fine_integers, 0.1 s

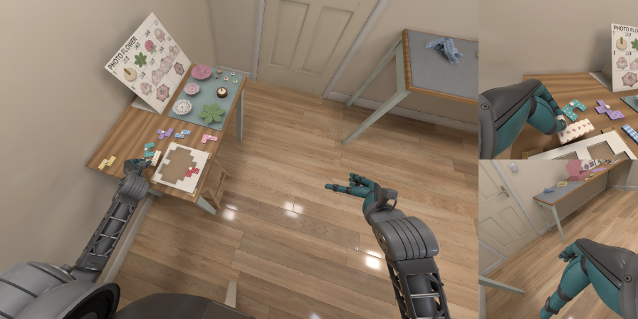R 451 -247 1046, 40 60 -69, 60 -74 -30, 96, tips 15 -12 123, 21 106 124, 4 106 125, -13 107 122. L 372 509 848, 62 1 -79, 0 -100 -2, 3, tips 16 -33 125, 16 -59 126, 6 -44 67, -10 -41 60. Base. Camera 215 17 1575, 37 12 -92, 30 -95 0
45126,-24678,104636,-24033,-6828,-8067,9600,1493,-1202,12307,2112,10564,12424,394,10632,12533,-1255,10667,12163,37177,50933,84817,-29547,45,-10228,320,1587,-3326,12464,1586,-5893,12562,625,-4400,6738,-979,-4138,5974,0,0,0

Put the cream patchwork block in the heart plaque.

45131,-24680,104653,-24031,-6830,-8073,9600,1492,-1200,12307,2113,10562,12425,393,10631,12533,-1256,10666,12164,36361,46101,84717,-29742,1084,-10305,50,1637,-3856,12340,1663,-5363,12400,621,-4396,6745,-979,-4135,5983,-1,-1,0
